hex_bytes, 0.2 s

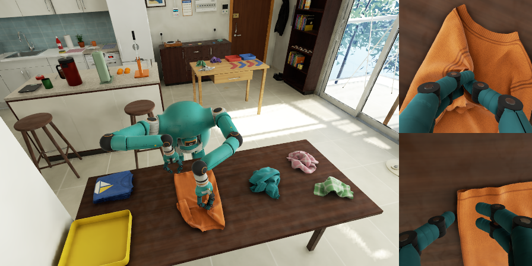R -191 895 882, 8 100 2, 98 -8 20, 27, tips 0 -23 145, 12 21 147, -12 21 146. L -1 900 632, 12 98 -17, -86 2 -52, 0, tips 0 6 146, 12 3 145, -12 -7 148. Base. Camera 959, -3 58 82, 100 5 0

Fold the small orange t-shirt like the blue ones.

800800800800800800C8380080080080080080080080080087678376E7C0824835FFF800800800800800800800800800800800800
